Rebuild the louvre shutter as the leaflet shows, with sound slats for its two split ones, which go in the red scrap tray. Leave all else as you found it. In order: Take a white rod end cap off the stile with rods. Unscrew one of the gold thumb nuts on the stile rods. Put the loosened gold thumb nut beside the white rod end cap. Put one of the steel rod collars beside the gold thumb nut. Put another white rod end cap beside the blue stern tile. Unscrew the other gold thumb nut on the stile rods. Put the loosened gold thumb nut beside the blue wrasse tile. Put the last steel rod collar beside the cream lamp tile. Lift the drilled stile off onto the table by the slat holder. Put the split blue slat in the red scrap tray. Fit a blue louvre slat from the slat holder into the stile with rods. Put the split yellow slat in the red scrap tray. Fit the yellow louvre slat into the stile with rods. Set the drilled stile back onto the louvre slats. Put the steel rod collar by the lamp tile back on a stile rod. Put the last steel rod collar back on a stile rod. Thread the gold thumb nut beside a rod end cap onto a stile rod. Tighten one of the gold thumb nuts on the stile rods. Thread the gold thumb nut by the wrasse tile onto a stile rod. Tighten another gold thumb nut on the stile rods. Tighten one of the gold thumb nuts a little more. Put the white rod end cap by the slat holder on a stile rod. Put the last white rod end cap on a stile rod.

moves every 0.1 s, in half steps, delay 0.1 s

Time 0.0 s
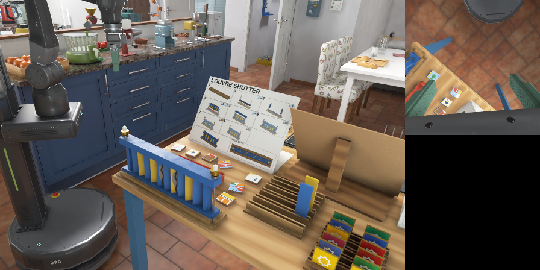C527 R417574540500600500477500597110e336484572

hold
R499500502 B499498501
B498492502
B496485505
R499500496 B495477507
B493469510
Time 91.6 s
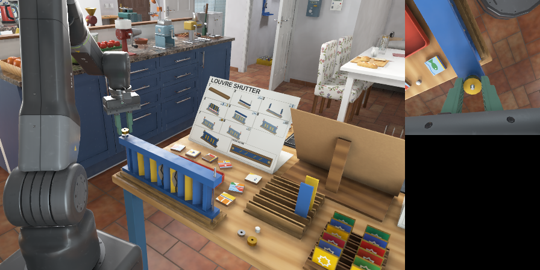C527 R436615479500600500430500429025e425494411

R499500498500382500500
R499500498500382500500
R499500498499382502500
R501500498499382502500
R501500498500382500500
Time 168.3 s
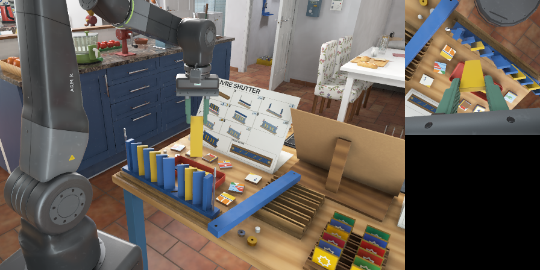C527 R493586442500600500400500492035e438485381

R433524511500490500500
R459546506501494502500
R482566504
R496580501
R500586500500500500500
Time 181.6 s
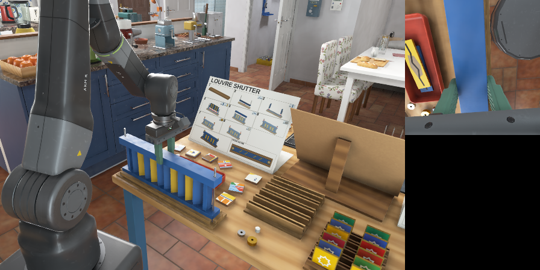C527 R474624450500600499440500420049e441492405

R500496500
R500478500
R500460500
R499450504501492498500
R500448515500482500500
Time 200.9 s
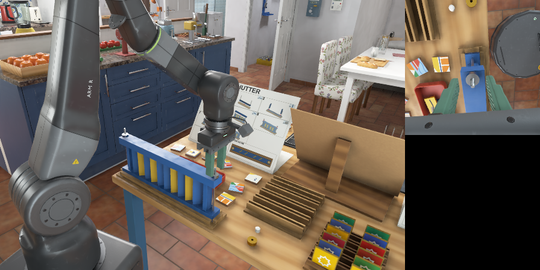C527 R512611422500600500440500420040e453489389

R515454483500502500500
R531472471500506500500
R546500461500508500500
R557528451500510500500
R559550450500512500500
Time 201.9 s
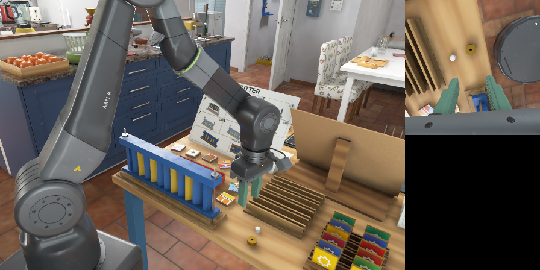C527 R535629402500600500426500433040e477499390

R517592482498510499500
R511586489498510499500
R506566493
R501544496501504498500
R499520498
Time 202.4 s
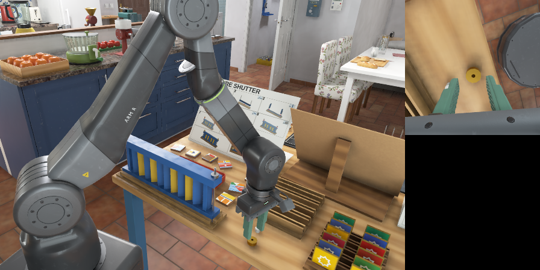C527 R538650399500600500421500438040e493510396

hold
R496498499
hold
R498500499
R498510499
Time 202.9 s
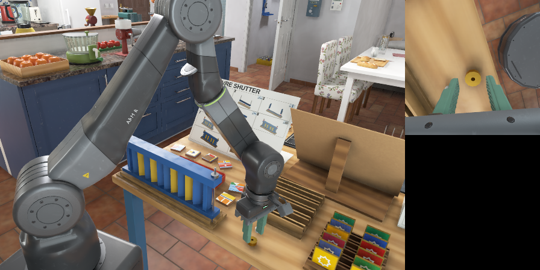C527 R538650399500600500421500439040e493511396

R496522499
R496526499
R496522499
R496512499
hold
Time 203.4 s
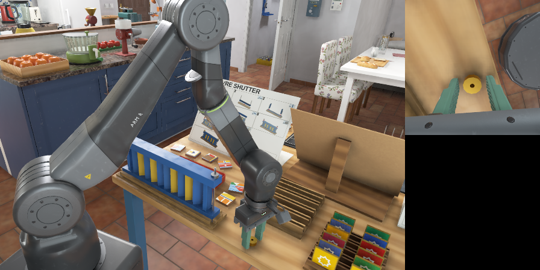C527 R538656399500600500421500439040e497514398

R498500499
hold
R498498499500500500460
hold
hold
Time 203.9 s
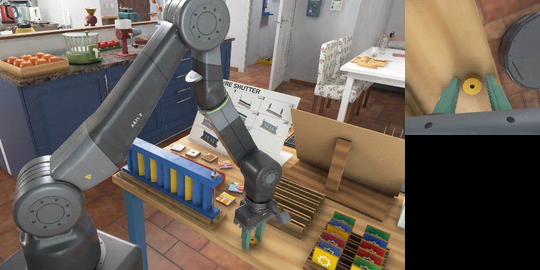C527 R538656399500600500421500439036e497514398

hold
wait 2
R498496499
R498478499
R498456501500496500500
R493432504500482500500
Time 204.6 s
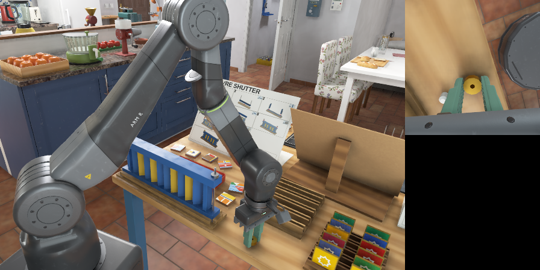C527 R538652399500600500422500438025e494511396

R487412509500464500500
R477402517500448500500
R471402523500436500500
R465404530500428500500
R460406533500424500500
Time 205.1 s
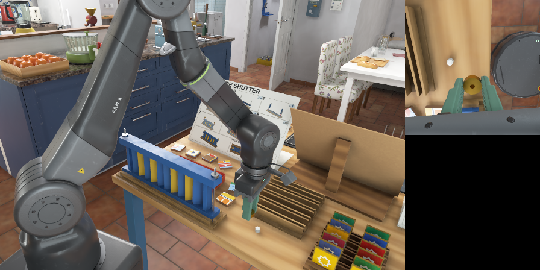C527 R533629404500600500456500410025e473497391

R455408536499422502500
R452412539499424502500
R449418544502428501500
R446428547502434501500
R449446542499448502500
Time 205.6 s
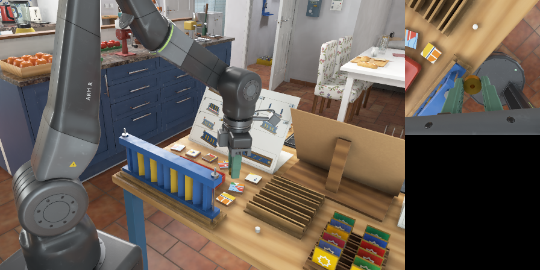C527 R520605414501600500526500404025e452488384

R457468536499464502500
R470498525500476500500
R481518516500486500500
R492514508502494501500
R498504501502498501500
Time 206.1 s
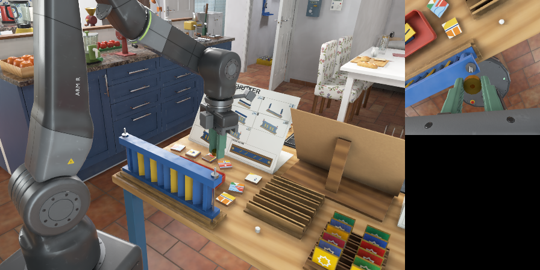C527 R511601422500600499551499414025e448487384

hold
hold
R498516499
R500534500
R500536500
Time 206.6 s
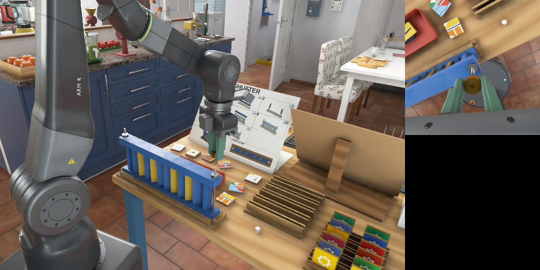C527 R511604422500600500552500414025e450488386

R499530498
R499526498
R498522499
R498524499
R498524499
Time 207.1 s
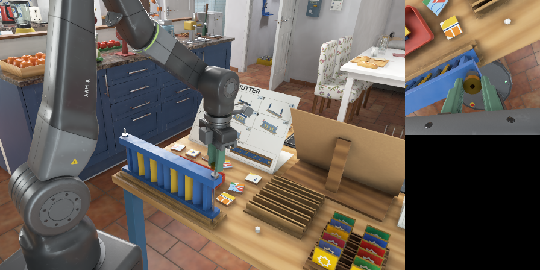C527 R511612422500600500552500414025e454490389

hold
R498502499
hold
hold
R498502499500550500500
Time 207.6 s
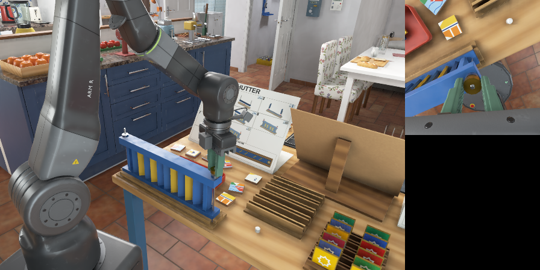C527 R511615422500600500552500414025e455490390

R498502499500600500500
R498502499500616500500
R498502499500618500500
R498502499500620500500
R498502499500620500500
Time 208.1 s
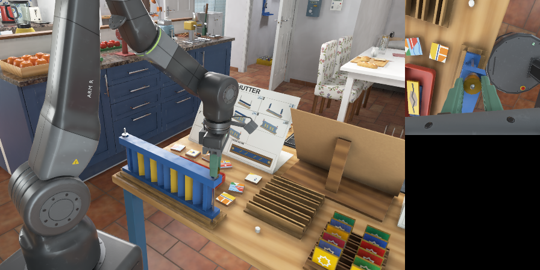C527 R511615422500600500452500412025e455490390

R498502499500618500500
R498502499500618500500
R498502499500620500500
R498502499500620500500
R498502499500618500500
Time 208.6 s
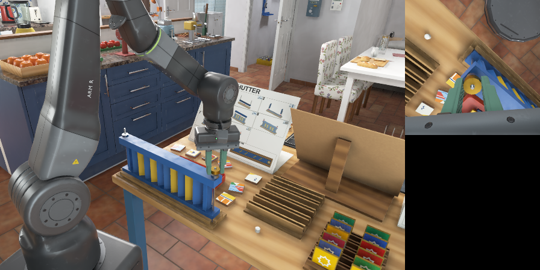C527 R511615422500600500401500516025e455490390

R498502499500618500500
R498502499500620500500
R498502499500620500500
R498502499500618500500
R498502499500618500500
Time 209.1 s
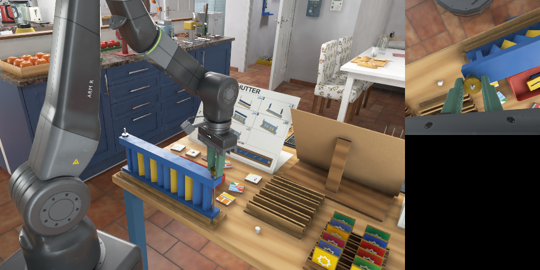C527 R511615422500600500461500592025e455490391

R498502499500620500500
R498502499500620500500
R498502499500618500500
R498502499500618500500
R498502499500620500500
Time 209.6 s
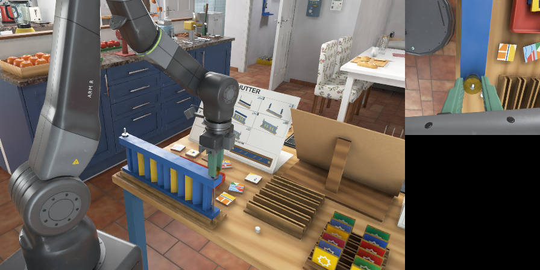C527 R511615422500600500566500575025e455490391

R498502499500620500500
R498502499500618500500
R498502499500618500500
R498502499500620500500
R498502499500612500500
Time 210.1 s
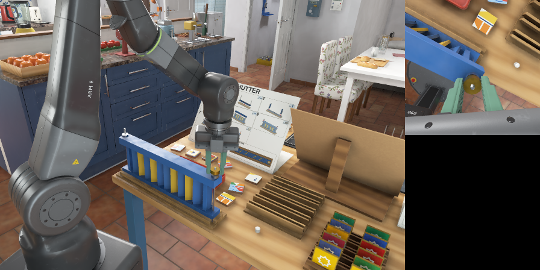C527 R511615422500600500596500472025e455490391

R498502499500568500500
R498502499500524500500
hold
hold
R498502499500500500510
R498502499500500500509
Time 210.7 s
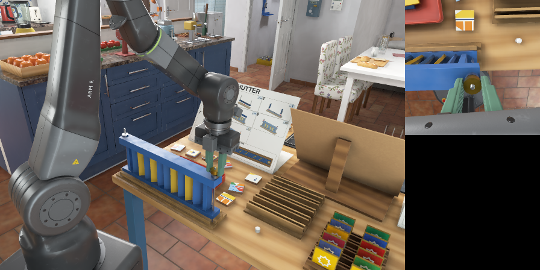C527 R511615422500600500583500445025e455490390

hold
hold
R498498499500492500500
R498498499500450500500
R500498500500406500500
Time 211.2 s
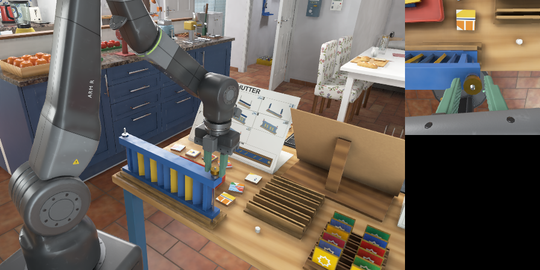C527 R511615422500600500591500459034e455490391

R500498500500388500500
R498498499500384500500
R498500499500382500500
R499500498500382500500
R499498498500382500500
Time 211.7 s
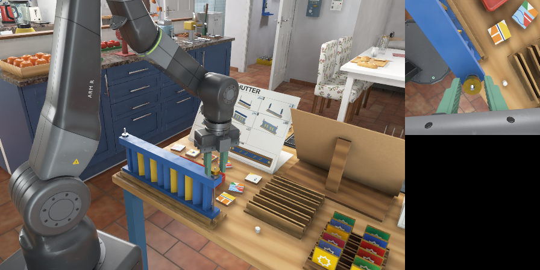C527 R512615422500600500570500571034e455490391

R498498499500382500500
R498500499500382500500
R498500499500382500500
R498498499500382500500
R498498499500384500500
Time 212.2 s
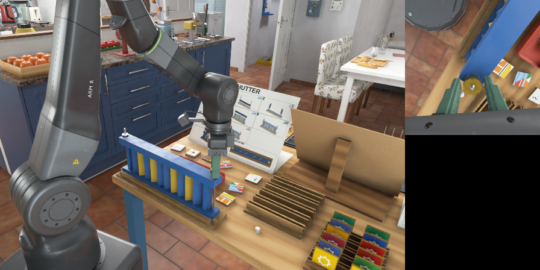C527 R511615422500600500476500597034e455490391

R498498499500384500500
R500498500500382500500
R500500500500382500500
R498500499500382500500
R498498499500382500500
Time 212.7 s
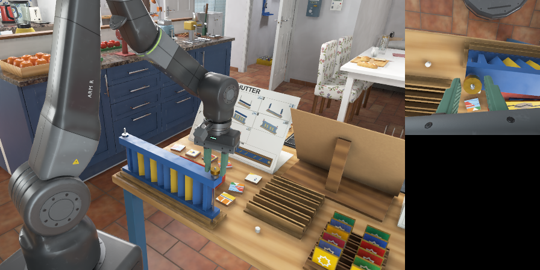C527 R512615422500600500402500521034e455490391

R499498498500382500500
R499498498500384500500
R498500499500384500500
R498500499500382500500
R498498499501382498500
